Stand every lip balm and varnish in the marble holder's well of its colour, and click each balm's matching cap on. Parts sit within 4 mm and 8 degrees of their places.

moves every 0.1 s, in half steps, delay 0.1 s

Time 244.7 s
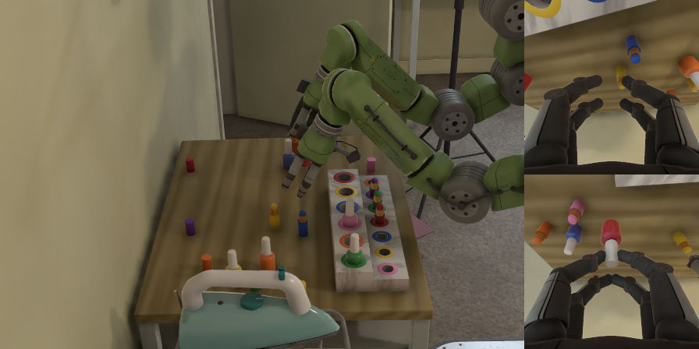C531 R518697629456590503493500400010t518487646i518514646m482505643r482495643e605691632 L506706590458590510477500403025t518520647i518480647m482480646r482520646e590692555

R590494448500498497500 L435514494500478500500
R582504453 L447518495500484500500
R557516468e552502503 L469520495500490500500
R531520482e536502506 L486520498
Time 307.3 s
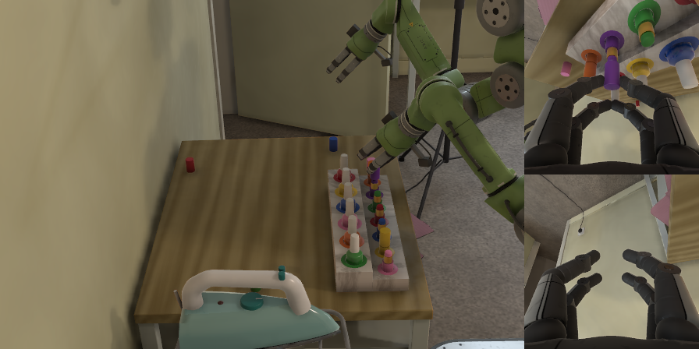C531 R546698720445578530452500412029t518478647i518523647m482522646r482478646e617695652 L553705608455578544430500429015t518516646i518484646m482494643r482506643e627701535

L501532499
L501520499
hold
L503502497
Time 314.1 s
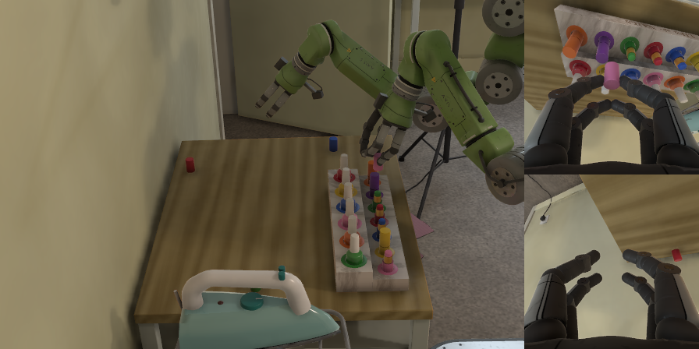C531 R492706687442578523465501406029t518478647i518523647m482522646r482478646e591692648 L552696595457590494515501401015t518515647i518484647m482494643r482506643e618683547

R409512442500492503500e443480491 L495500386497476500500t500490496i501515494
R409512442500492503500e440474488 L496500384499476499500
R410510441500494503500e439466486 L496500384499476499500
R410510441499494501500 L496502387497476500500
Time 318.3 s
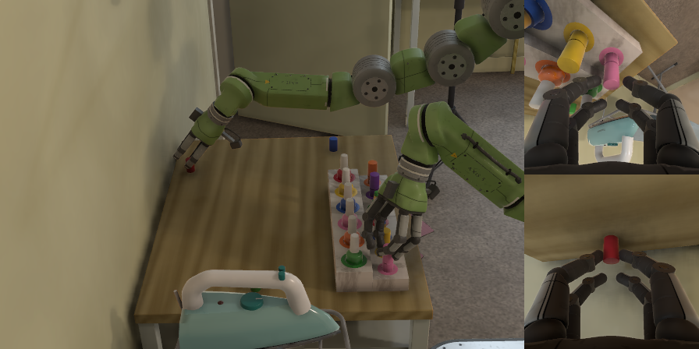C531 R443723657439578515477500403016t518484647i518516647m482510645r482489645e558671641 L549710537464590477553500415029t518523647i518477647m482483645r482518645e635694534

R514482491500496500500t500514494m500488494 L497454500500502500500r500505501
R528468482500494500500t500515494m500492496 L492442500500504500500
R554462463500488500500t500514494i500481492m500493497r500507497 L476440499500508500500
R575458447500482500500m500494497 L462448500500514500500
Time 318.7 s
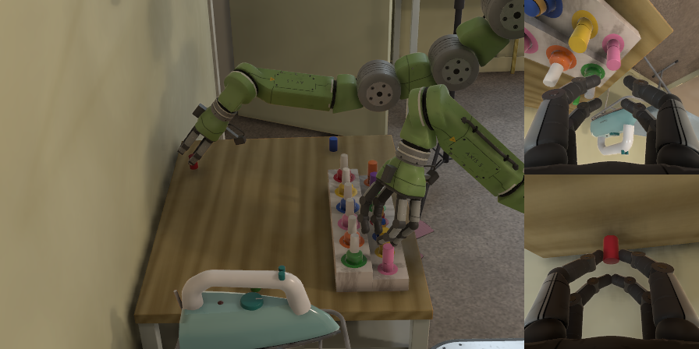C531 R448717653438578512482500402015t518484647i518515647m482505643r482493643e564676639 L546699537464590478551499414029t519523647i518477647m482478646r482522646e630688535

R587462439500480500500 L445462500500518500500
R587464439500480500500t500513495m500494498r500506498 L436480501501520501500m500499501
R587470439500480500500i500481493 L432500499500522503500
R586468438499478499500 L432512499500524503500m500499500
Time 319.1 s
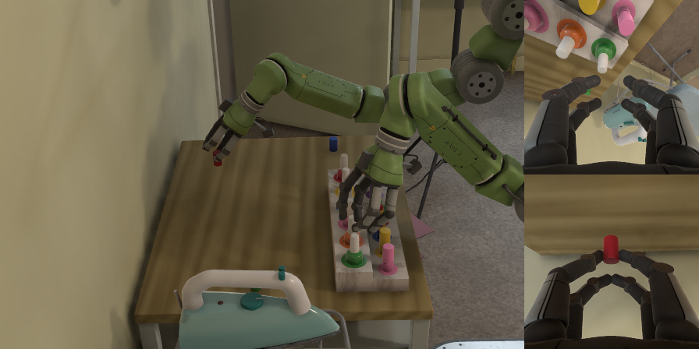C531 R466710640436577503496500400015t518484647i518515647m482506643r482493643e579687636 L533694537461591483538500408029t519523647i518477647m482477647r482523646e618685537

R587468439499478499500i500482492m500495497 L434520501500524500500
R589466438501478499500t500512496i500483493m500495498r500505498 L435524502500522500500
R589468438501480499500m500496498r500504498 L435526502500522503500
R589468438499480499500t500511496i500484494 L436528501500522503500
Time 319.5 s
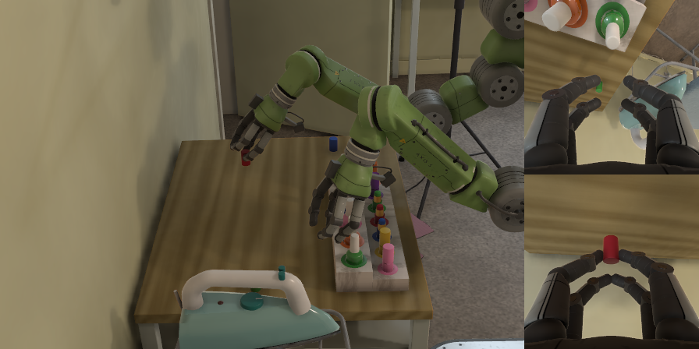C531 R484703627437577494511501401015t518484647i518515647m482506643r482493643e592692633 L519699537459591490523499403029t519523647i518477647m482477646r482523646e607688538

R587468439499478499500i500485495m500497499r500503499 L436528501501522501500
R587468439500478497500t500510496i500486495m500498499r500502499 L436528501501520501500
R587468436500478497500i500487495m500499499r500501499 L435528502500522503500
R587468436499478499500t500509497r500501500 L435530502500522503500e459500494
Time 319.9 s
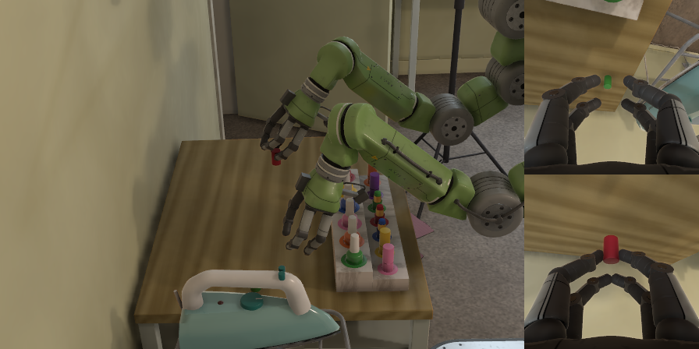C531 R502696614439577484525501403016t518484647i518516647m482506643r482493643e602693631 L505705537458591496507500400029t519523647i518477647m482477646r482523646e597689537

R589468438499478499500i500488496m500499500r500501500 L436530501501522501500e457496493
R589468438500478500500i500487495 L438528502501520501500e457496493
R589474438501478499500 L441530502500520503500e457498493
R589478438500478497500 L443532502500520503500e462498494
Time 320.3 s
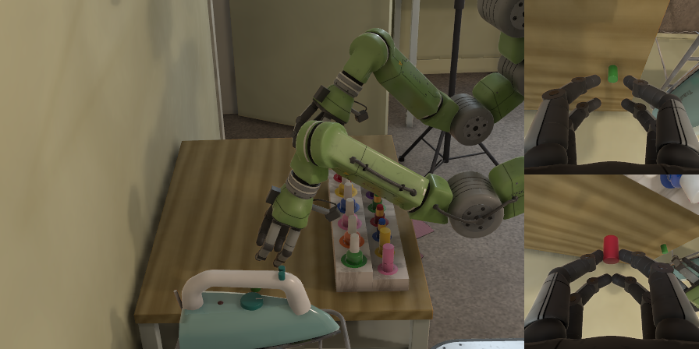C531 R520690601441577476540501408016t518484647i518516647m482507644r482492644e613693630 L492711538459591503492500400029t519523647i518477647m482477646r482523646e587688536

R591486438499478499500i500489496m500500499r500500499 L455532501500516503500e469496495
R593498436499478499500t500508497m500501500r500499500 L465528503500512503500
R593514436499478499500i500490496 L480522503
R587530439500478497500t500509497i500489496m500499500 L492518500501502501500
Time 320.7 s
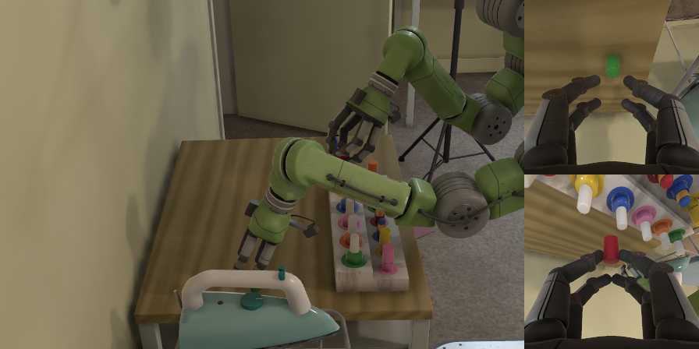C531 R539689587446577467553501415016t518484647i518516647m482507644r482492644e623694632 L484717538458591507483500401029t519523647i518477647m482477646r482523646e582687535

R576548448501482499500t500510496i500487495m500498499r500502499 L500510500500502500500
R561558458500486500500i500486495m500497499
R537554475499490499500m500498499
R518544490499494499500 L501500501
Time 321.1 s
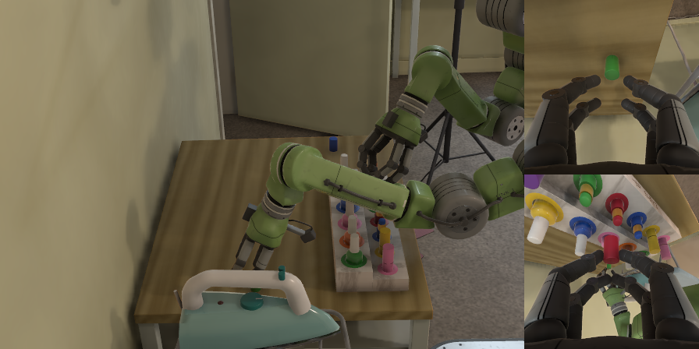C531 R551700578450578462561501421016t518484647i518516647m482506643r482492643e633699637 L483718538459591507482500402029t519523647i518477647m482477646r482523646e582687535

R506524497m500498499r500502499
hold
hold
hold
hold
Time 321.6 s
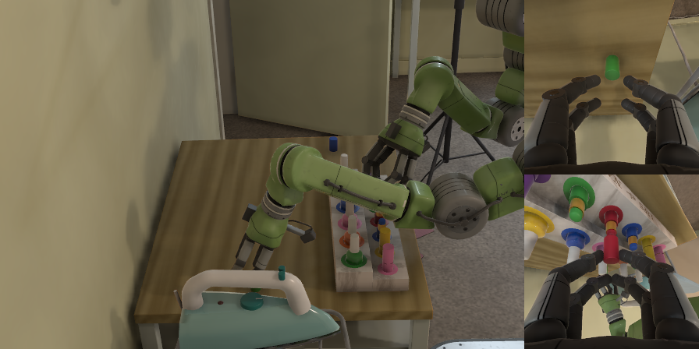C531 R552703578451578461562500422016t518484647i518516647m482506643r482492643e634700638 L483719538458591507482500402029t519523647i518477647m482477646r482523646e582687535

L501498501
hold
L503498503
hold
L501498501
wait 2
R501500499 L501506499
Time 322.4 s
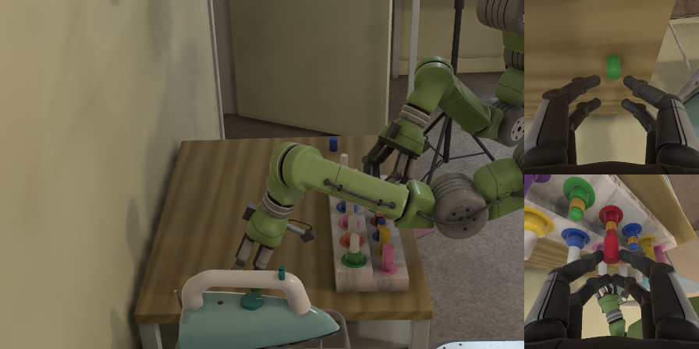C531 R552703578451578461562500422016t518484647i518516647m482506643r482492643e634700638 L483719538459591507482500402029t519523647i518477647m482477646r482523646e582687535

R500504497 L501514496501498501500
R501514499 L503514497
R503526500 L501510499
R503534500 L501508501499500501500
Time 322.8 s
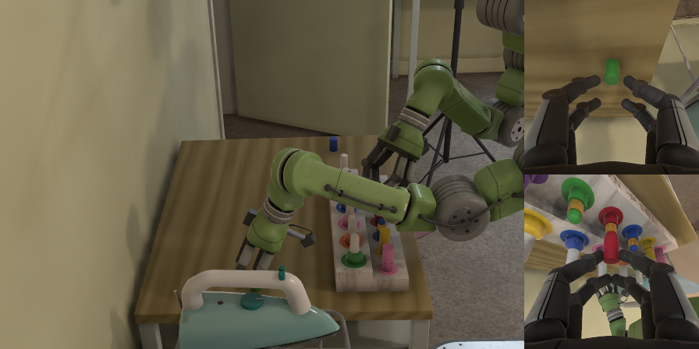C531 R552706577451578461562500422016t518484647i518516647m482506643r482492643e635701638 L483721538458590507483500401029t519523647i518477647m482477646r482523646e583689535

R501534501 L501510501
R501520501
hold
Rt500510496i500485494m500497499r500503499
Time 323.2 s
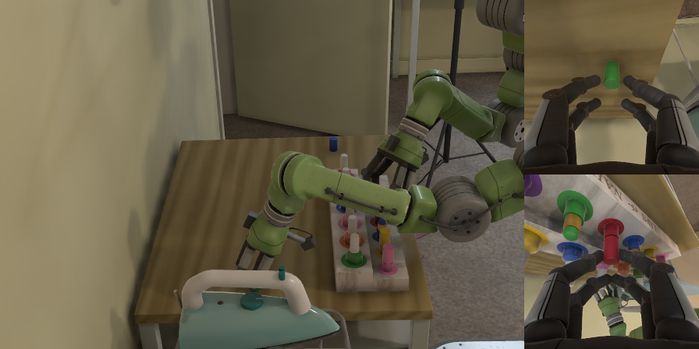C531 R552710578450578461562500422015t518484647i518516647m482506643r482492643e637702639 L483723538458590507483500401029t519523647i518477647m482477646r482523646e583689535

Rt500511496
Rt500508497i500488496m500498499 Lt500496500i500503500m500503500r500498501
Rt500503499i500496499m500499500r500501500 L503500500t500494500i500505500m500505500r500493501
R501500501t500499500i500501500m500501500r500499500 L503502500t500494500i500505500r500496500
Rt500499500i500501500m500502500r500498500 Lt500494500i500505500m500505500r500494500
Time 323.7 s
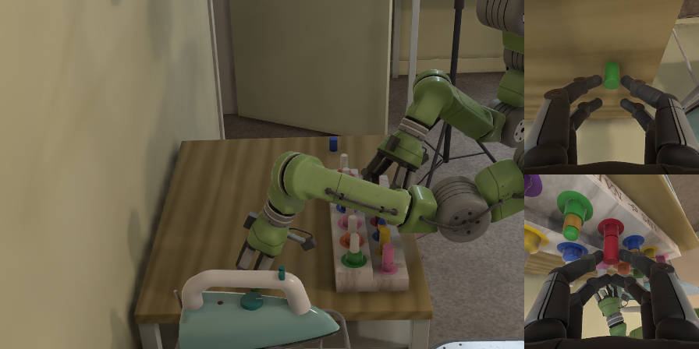C531 R552710578451578461562500422017t518483647i518517647m482506643r482492643e637702639 L483723538458590507483500401020t519518647i518481647m482481646r482518647e584689535

Rt500498500i500502500m500502500r500497500 Li500505500m500505500r500495500
Rt500498500i500502500m500503500r500497500 Lt500499500i500501500m500505500
Rt500494500i500506500m500508501r500493501 Lt500495498i500508497m500505498r500494498
Rm500511502r500491502 Lt500490495i500515494m500510495r500489494
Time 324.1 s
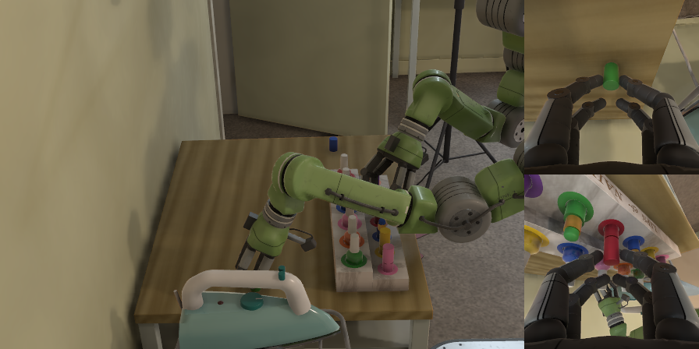C531 R552710578451578461562500422023t518480647i518520647m482510644r482488644e637702639 L483723538458590507483500401018t519516647i518482647m482486646r482513647e584689535

R503494500i500503499m500511502r500491502 Lt500488495i500517493m500511495r500488494
R503474503t500499499m500508502r500493502 Lm500509496
R500452508500502500500 L504494501t500487495i500520492m500508497r500492497
R494432524500506500500m500503501r500497501 L510482507500502500500m500508497
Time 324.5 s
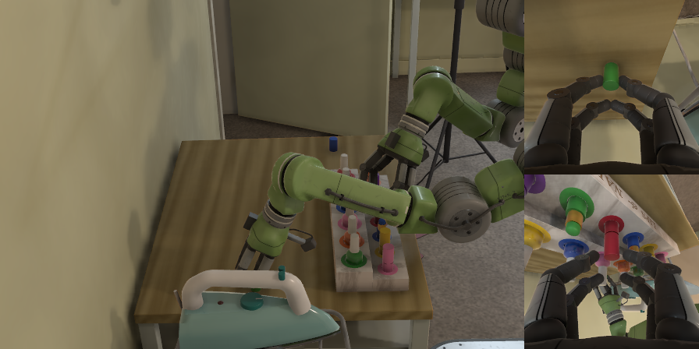C531 R551705578450578461562500421030t518477646i518523647m482521646r482479646e635701638 L483723538458590507483500401015t519514646i518483647m482493643r482506643e584689535

R486422544501510499500 L520466516500504500500
R478436567501516496500 L539452531500506500500
R472458586501520496500 L557446545500508500500i500518493m500506497r500494497
R469480597504522496500 L565446556500510500500
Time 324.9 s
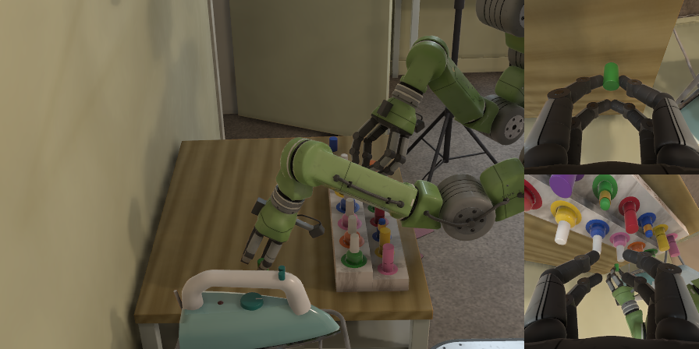C531 R547693591449579467554499416030t518477646i518523646m482522646r482478646e631696635 L491715544458590509479500402015t519514647i518483647m482494643r482505643e588689537

R468490599504524496500 L570446560500512500500t500488496i500517494m500505498r500495498
R466496600504524496500 L571448559500514497500t500489496
R466498600504524496500 L570450557500512497500i500516494r500496498
R469500600504524496500 L570450557501512499500t500490496i500515494m500503499r500497499
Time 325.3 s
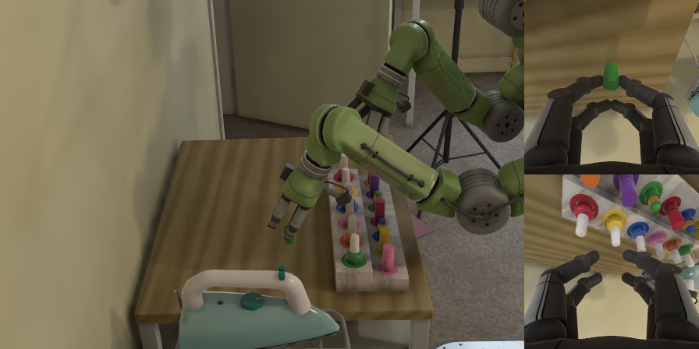C531 R540691612447581477539499408030t518477646i518523646m482522646r482478646e628694634 L505704556459590512471499404015t519514647i518483647m482493643r482506643e596688540

R472502600503526497500 L571450559501512499500t500491496i500514495m500502499r500498499
R481506602503526497500 L573452560500514500500t500492497i500513496m500501500r500499500
R489512602504526496500 L574456561499514499500
R495524602503524494500 L577464561500512497500i500512496
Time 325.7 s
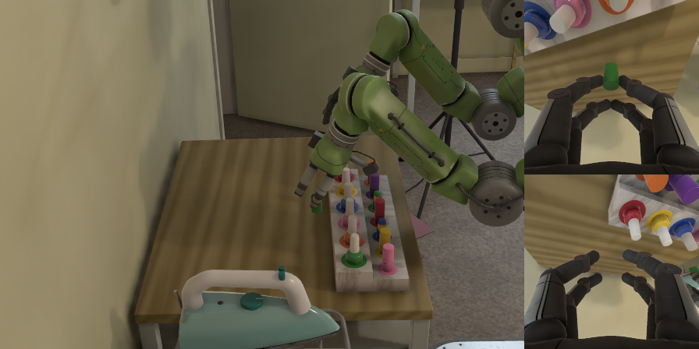C531 R535693634446583487522499402030t518477646i518523646m482522646r482478646e625693635 L520694568460590516463499407016t519515647i518483647m482493644r482506644e603685542

R498534599503524494500 L578474563501512499500m500501499r500499499
R499542595501524496500 L579486565501514499500
R497546593503524497500 L579496565501514499500t500493497i500511496m500500499r500501500
R499550592501522496500 L578512563499514499500r500499500
